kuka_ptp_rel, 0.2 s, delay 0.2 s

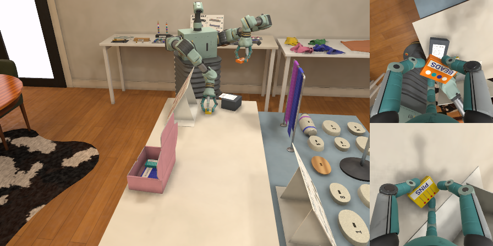R joints 103 3 -140 108 -141 74 4, 518 -92 28, 47 -23 -85, 0 -96 26, 42, tips 0 -34 146, 19 11 145, -26 16 146. L joints 121 34 -101 94 -103 118 7, 485 175 349, 0 0 -100, 98 -22 0, 45, tips 0 32 147, 19 -12 144, -31 -19 147. Torso joints 343. Base. Camera 2232 -765 942, -84 25 -48, 29 96 -2

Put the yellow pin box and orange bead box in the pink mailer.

R: PTP_REL {A1 1.30, A2 0.29, A3 0.50, A4 0.84, A5 0.94, A6 0.17, A7 -0.58}
R: GRIP(18.7)
R: SET_thumb({thumb_x 0.0, thumb_y 1.6, thumb_z -0.1})
R: SET_index({index_x -1.3, index_y -0.8, index_z -0.9})
R: SET_middle({middle_x 1.1, middle_y -2.2, middle_z -0.6})
L: GRIP(29.8)
